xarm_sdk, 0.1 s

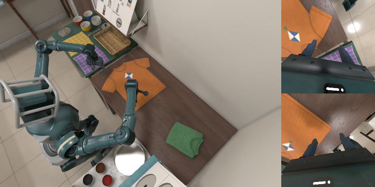R 503 -198 147, -1 0 -100, -68 -73 1, 73. L 467 187 175, 0 0 -100, -66 75 0, 73. Base. Camera 246 -623 1143, 28 39 -88, 74 -67 -5
right.set_servo_cartesian([502.7, -197.7, 147.2, 179.7, 0.3, -43.0])
right.set_gripper_position(566)
left.set_servo_cartesian([467.2, 187.3, 175.3, 179.9, -0.2, -138.8])
left.set_gripper_position(567)
base.move(0.0, 0.0, 0.0)

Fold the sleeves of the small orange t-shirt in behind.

right.set_servo_cartesian([512.2, -196.9, 134.1, 179.8, 0.1, -52.0])
right.set_gripper_position(551)
left.set_servo_cartesian([485.0, 189.2, 156.2, 179.9, -0.2, -130.9])
left.set_gripper_position(551)
base.move(-0.2, 0.1, 0.0)
